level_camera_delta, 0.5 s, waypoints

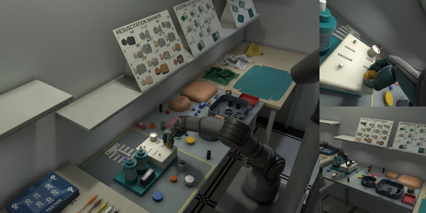R 41 919 1057, 1 100 -2, -54 2 84, 19, tips 14 24 104, 21 55 106, 5 56 105. Base. Camera 1018, 0 55 84, 100 0 0

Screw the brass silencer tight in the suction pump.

R499498501503637500485t500515495i498491498m500492498 B500500500
